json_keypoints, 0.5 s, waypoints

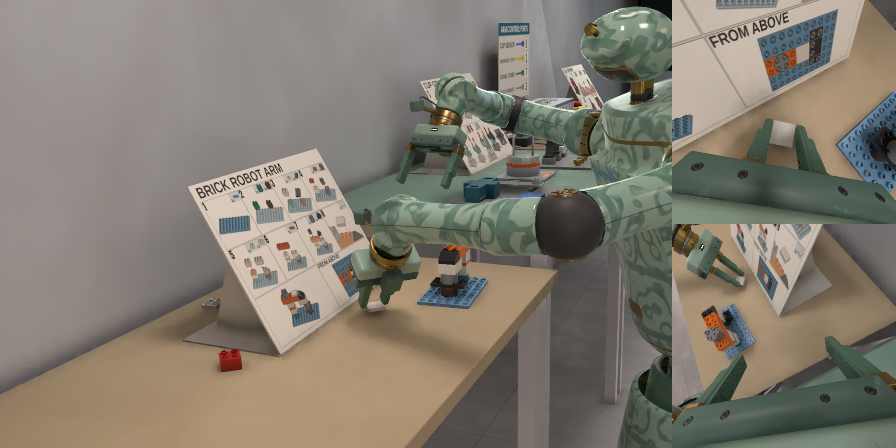R 534 -225 942, 41 40 -82, 70 -71 0, 109. L 660 72 786, 19 -56 -80, -95 -33 0, 31. Base. Camera 708 1354 1230, 1 -97 -23, -100 0 -5
{"right": {"points": [485.2, -273.5, 1040.0, 488.7, -178.9, 941.9, 579.4, -271.1, 941.5]}, "left": {"points": [637.0, 139.7, 882.6, 636.3, 63.8, 786.3, 684.5, 80.5, 786.3]}, "base": [0.0, 0.0, 0.000]}

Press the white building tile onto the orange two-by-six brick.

{"right": {"points": [484.7, -272.9, 1040.6, 488.6, -178.3, 942.3, 579.3, -271.4, 942.3]}, "left": {"points": [606.8, 120.3, 973.8, 591.7, 46.2, 877.5, 639.7, 52.2, 877.5]}, "base": [0.2, 0.1, 0.000]}
